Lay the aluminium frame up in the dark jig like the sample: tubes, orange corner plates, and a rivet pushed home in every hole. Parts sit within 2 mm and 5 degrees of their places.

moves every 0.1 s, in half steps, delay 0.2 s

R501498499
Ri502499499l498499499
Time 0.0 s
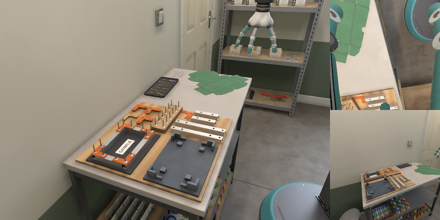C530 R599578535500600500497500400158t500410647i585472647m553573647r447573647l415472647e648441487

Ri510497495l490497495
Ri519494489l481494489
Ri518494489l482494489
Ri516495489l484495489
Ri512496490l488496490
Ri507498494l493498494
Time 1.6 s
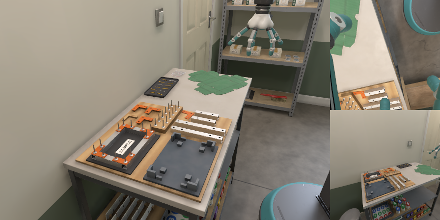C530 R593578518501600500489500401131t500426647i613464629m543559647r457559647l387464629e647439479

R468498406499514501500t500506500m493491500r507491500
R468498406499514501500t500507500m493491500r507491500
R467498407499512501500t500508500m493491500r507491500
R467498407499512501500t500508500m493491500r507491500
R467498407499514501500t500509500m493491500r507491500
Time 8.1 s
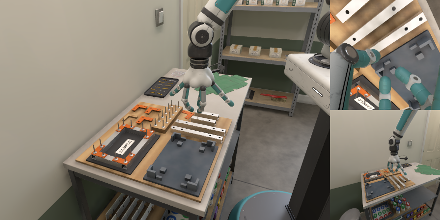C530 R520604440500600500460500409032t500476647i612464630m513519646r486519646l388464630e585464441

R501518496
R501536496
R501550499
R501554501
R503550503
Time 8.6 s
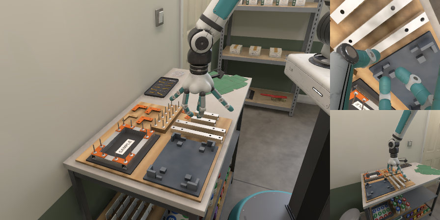C530 R519612439500600500460500409032t500476647i612464630m513519646r486519646l388464630e580467441

R504538501
R503526500
R501514501
hold
hold
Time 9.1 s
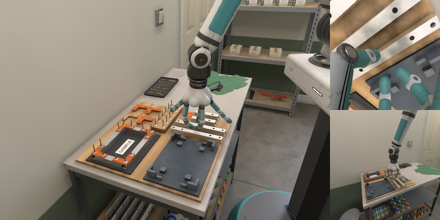C530 R519622439500600500460500409032t500476647i612464630m513519646r486519646l388464630e573472441

hold
R503506503
R504518504
R503530503
R501534501
R501530501
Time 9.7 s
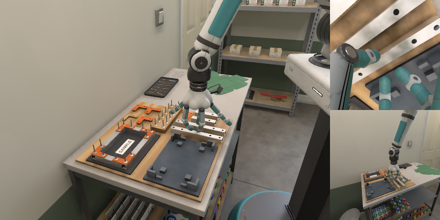C530 R520626440500600500460500409032t500476647i612464630m513519646r486519646l388464630e570475441

R501520501
R504510501
hold
hold
hold
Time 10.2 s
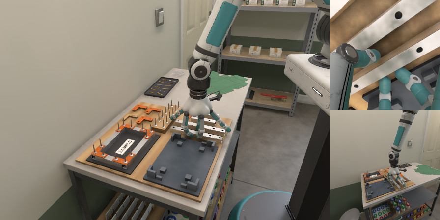C530 R520631440500600500460500409032t500476647i612464630m513519647r486519646l388464630e567478441

Rt500504500i501499499m498497500r502498500l499499499
R500498503t500505500m497496500r503496500
Rt500505500m497496500
Rt500505500i501500499m497495500r503496500l499500499
Rt500505500m497495500r503496500
Rt500501500m500499500r503496500
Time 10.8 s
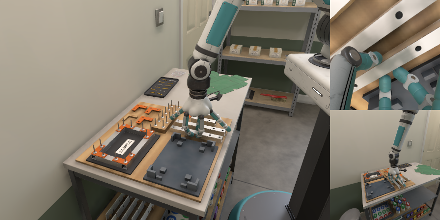C530 R520631440500600500460500409022t500481647i612463630m511515647r489516647l388463630e567478441

Rt500504498m498497498r501498499
Rt500510494i499500501m495493495r503494496l501500501
Rt500515491i496501503m492489492r506491493l504501503
Rt500516491i494502505m492488493r507489493l506502505
R501492501i493502506m494488493l507502506
R501484501i494502505m496488494r504489494l506502505
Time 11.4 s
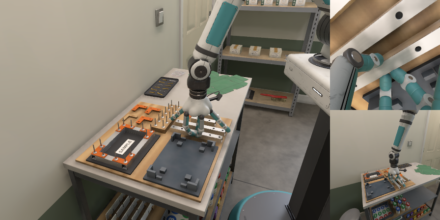C530 R520631440500600500460500409016t500483646i607465634m507514646r492514646l393465634e567478441

R499470499499506501500i494502505m497488494l506502505
R496456496499512501500r503490494
R490450487499522499500
R483454478499534499500m498488494r502489495
R473462471499546501500
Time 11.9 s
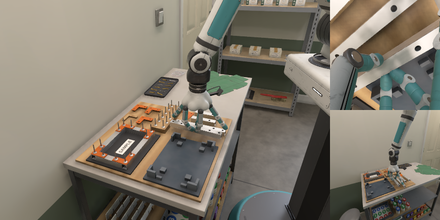C530 R519624439499600500454500411016t500483646i601467640m507513646r492514645l399467640e571474441

R468472467497554500500
R467482462497558500500
R465490461497558500500
R467494462497558500500m499487494r501489495
R467496462497560500500
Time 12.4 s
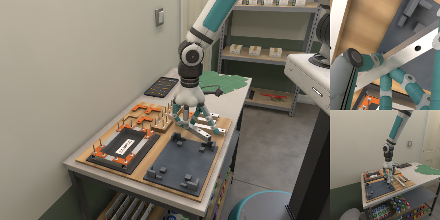C530 R509616428499600498415498447016t500483647i600467640m508513646r492513645l400467640e573473436

R465498464497560500500
R467500462496560499500
R467500462496558499500
R467502462497558500500
R470504468497554500500
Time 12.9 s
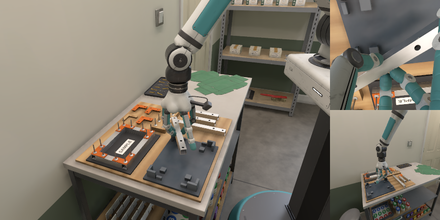C530 R499616417499600496400499501016t500482647i600467640m508513646r492513645l400467640e568478432

R475508474497546500500t500516491m499487494r500488495
R481510479497534500500
R488512486497522500500
R494508494499512501500
R500504500m500487495
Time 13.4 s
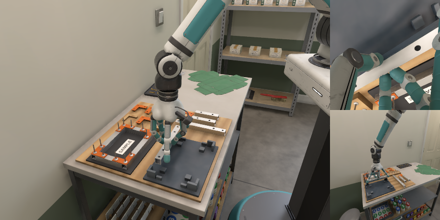C530 R493619410498600495408500538016t500482647i600467640m508513646r491513645l400467640e563483428

hold
hold
hold
R500496500499500499500
R496496499496502499500
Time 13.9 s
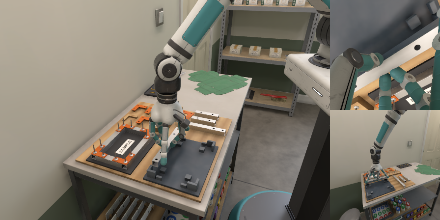C530 R492620410497600495408500540016t500482647i600467640m509513646r491513645l400467640e563483428

R494500497t500517490m501486494r499489495
R497504500
R501508501
R503510503
R503508503
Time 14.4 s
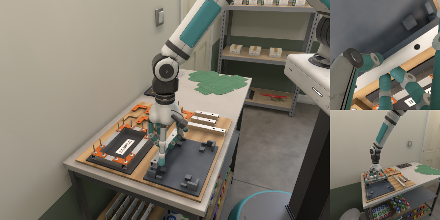C530 R491621409498600493409501541016t500482647i600467640m509512646r491513645l400467640e562485428

R503504506
R503502506503500500500
R501504501506500497500
R499506499507500496500
R497508500506500497500
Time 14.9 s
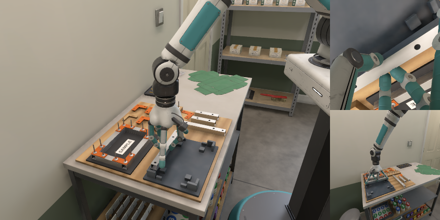C530 R491623410499600495409501541016t500482647i600467640m509512646r491513645l400467640e561486427

R501508501
R501508501501500501500r498489496
R501508501
R501508501
R501508501
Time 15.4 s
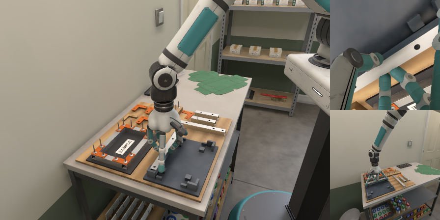C530 R491626409500600498409501541017t500482647i600467640m509512646r490513645l400467640e559489426

R503508503
R503506503
R501504501
R501502501
hold
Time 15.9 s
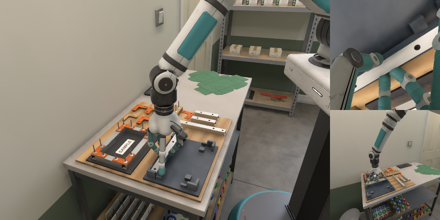C530 R491629409500600498409501541017t500482647i600467640m509512646r490513646l400467640e558491426

hold
Rt500514492m498491495r501493497
Rt500506497m500496498r500497499
Rt500499500m501500500r499500500
Rm501500500r499500500
Rt500499500m501500500r499500500
Rm501501500r499501500
R501496501t500498500m502502500r497502500
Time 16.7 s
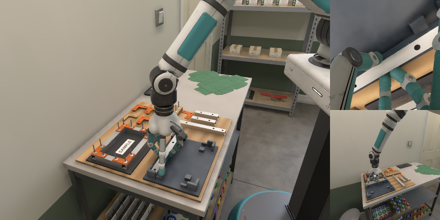C530 R491629409500600498409501541020t500480647i600467640m509514647r490514646l400467640e558491426

R501494501t500495499i504499497m505506500r495505500l496499497
R501482501i506498495r496505500l494498495
R503468503500498500500t500498499i509497493m503504500r498503500l491497493
R504452504500486500500
R509440508500472500500t500501500i507498494l493498494
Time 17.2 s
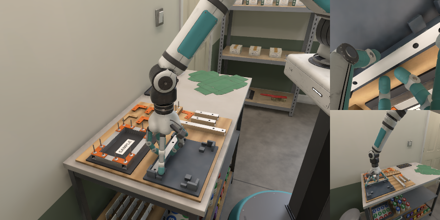C530 R491625409500600498409501540032t500475646i605466636m514519646r486519646l395466636e559488426

R517438522500458500500i505499496l495499496
R530446538500448500500
R541466550500446500500i502499498l498499498
R548484560500446500500
R551496563500446500500
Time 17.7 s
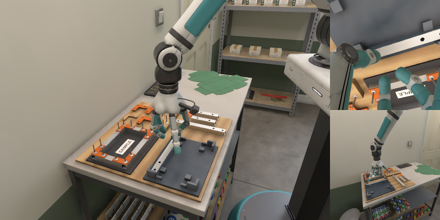C530 R497612417500600499400500502032t500476646i612464630m514520646r486519646l388464630e568477431

R551498563501446501500
R551500563501444501500
R551500563500444500500
R552504564501446499500
R552508561503446500500
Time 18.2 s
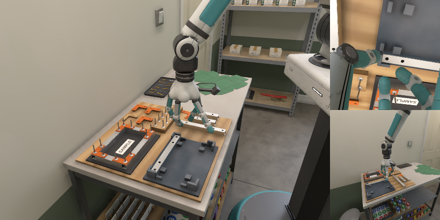C530 R510612433500600499413499451032t500476646i612463630m514520646r486519646l388463630e576471439

R549514558501446501500
R546522556500448500500
R535530545501454499500
R523534531501462499500
R514530517501472501500
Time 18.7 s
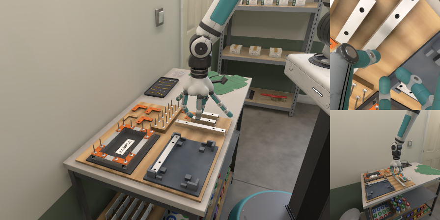C530 R522617448500600499446500416032t500476646i612463630m514520646r486519646l388463630e578469445

R509524508501482501500
R504512501500490500500
R503502500
R501498501
hold
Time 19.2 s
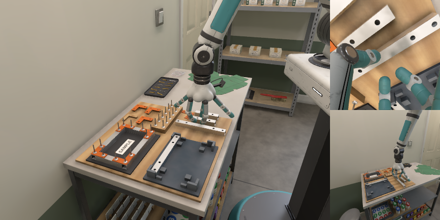C530 R524622450500600500460500408032t500476646i612463630m514520646r486519646l388463630e575471447

R501500501
R501508501
R503518503
R501528504
R501534501
R501530501
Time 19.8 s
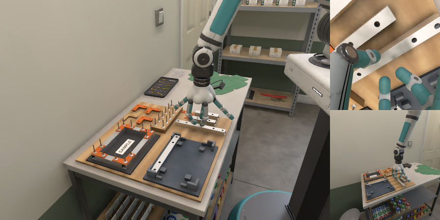C530 R524626451500600500460500409032t500476646i612463630m514520646r486519646l388463630e572474447

R501522501
hold
R503502500
hold
hold
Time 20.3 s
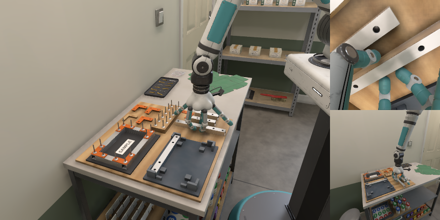C530 R524632451500600500460500409032t500476646i612463630m514520646r486519646l388463630e568477447

Rt500501500m499499500
R503498503t500504500m497496500r503497500
Rt500504500
Rt500504500m497496500
Rt500504500m497496500r502497500
Rt500504500m497496500r502497500
Rt500499500m498497500
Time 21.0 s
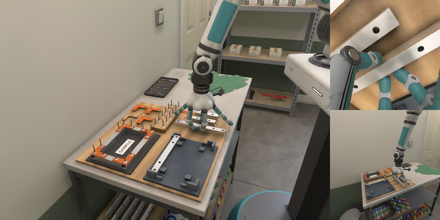C530 R524632451500600500460500409023t500481646i612463630m511516647r488516646l388463630e568477447

Rt500501499m499498499r500499500
Rt500507496i499500500m497494496r503496497l501500500
Rt500514493i496501503m494491494r505493495l504501503
R501496501t500516491i494502506m493489492r507490493l506502506
R501488501i494502505l506502505
R503480500500498500500t500514492i495502504m494488493r505491495l505502504
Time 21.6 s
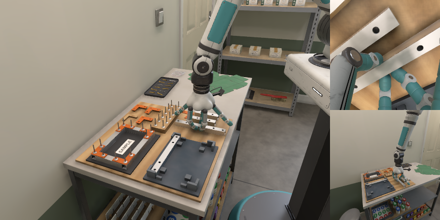C530 R524632451500600500460500409018t500483646i607465634m509514646r491514645l393465634e568477447

R501470493500492500500i495502503m495488494r504491495l505502503
R501462484500486500500i496502503l504502503
R499462472500476500500i496501503r504490495l504501502
R496466460501466501500i495502503m496488493l505502503
R496472452501458499500i497501502r503490495
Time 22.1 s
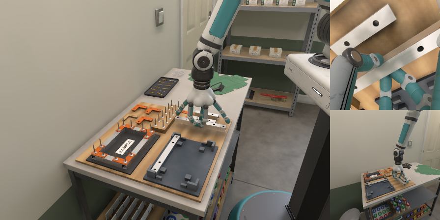C530 R524625448500600500467500406017t500483646i600467639m508514646r491514645l400467640e573472445

R496478443501452499500i499500500l505502503
R496484441501448499500i498501501l505501503
R496490438501446499500
R496494438500448497500i496501502l503501501
R497496439500448497500
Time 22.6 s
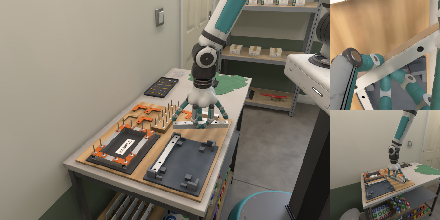C530 R523619433501600502510502401017t500483646i596469642m508514646r491514645l407470644e576470436

R496496441499448499500
R496498441499446499500i497501501m497487494r502490495l502501501
R496500441500446497500
R496500441501448499500
R497500442500450497500i498501501
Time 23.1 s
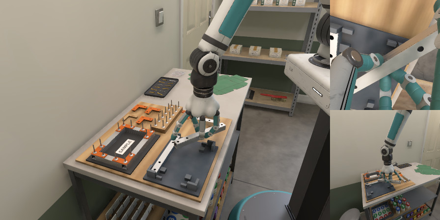C530 R521619416502600503558502418017t500483646i592470644m508513646r491514645l410471645e575472427

R498500445499452499500
R498502453499460499500
R498502462499468499500
R500504475499476499500
R501504484500484500500
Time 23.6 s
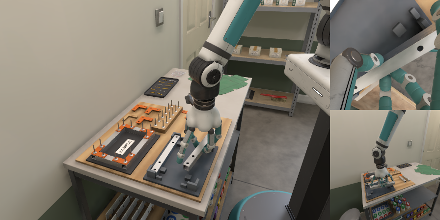C530 R520619401502600505587501451017t500483646i589471645m508513646r491514645l411471645e574475420

R501502493m498487493r501489495
hold
hold
hold
R503500503
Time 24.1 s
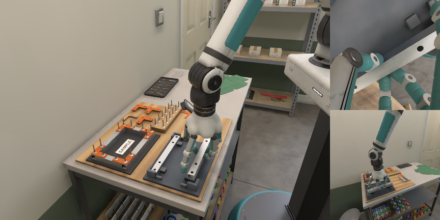C530 R519621398502600505591500459017t500483646i589471645m508513646r491513645l411471645e574476418

R503504503501500501500
R503508503
R503508503
R501508501t500515492m499487494
R500506500499500501500
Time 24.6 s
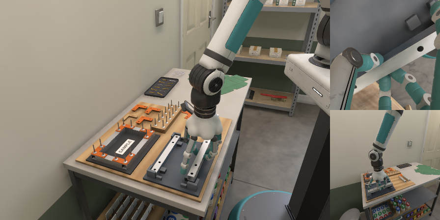C530 R519622398501600506591501459017t500483646i589471645m508513646r491513645l411471645e573477418

R501504499497500503500
R504504501494500503500
R504506504493500504500
R504506504494500503500
R504506501496500501500t500516491m499487494r500490496
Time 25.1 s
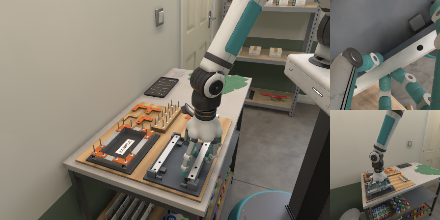C530 R519624397500600503591501459017t500482646i589471645m509513646r491513645l411471645e572477418

R503508503
R503508503
R501508501
R501508501
R501508501
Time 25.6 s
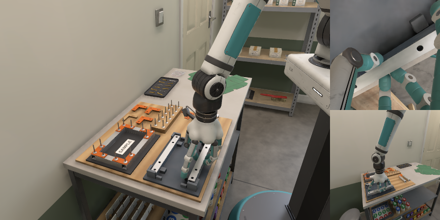C530 R520627397499600501591501459017t500482646i589471645m509513646r491513645l411471645e571478418

R501508501
R501506501
R501502501
R503500503
Rm500487495r499490496
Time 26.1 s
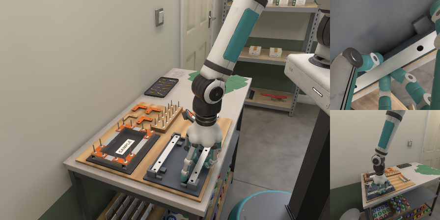C530 R520630397499600501591502459017t500482646i589471645m509513646r491513645l411471645e570480418

hold
hold
Rt500509495m499493497r500495498
R501498501t500501500m500499500r500499500
Rt500499500m501500500r500501500
Rm501501500r499501500
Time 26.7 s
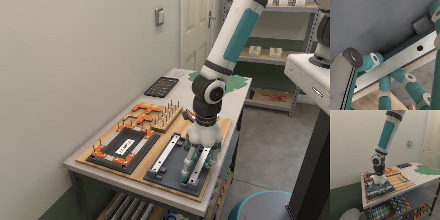C530 R520630397499600501591502459017t500482647i589471645m509513646r490513645l411471645e570480418

Rt500499499
Rm501501499
R503496503t500496499m504503499r496503499
R503494503t500496500m504504500r496504500
R501484501i502499499m503503500r497503500l498499499
R501470501i512496493m502503500r499502501l488496493
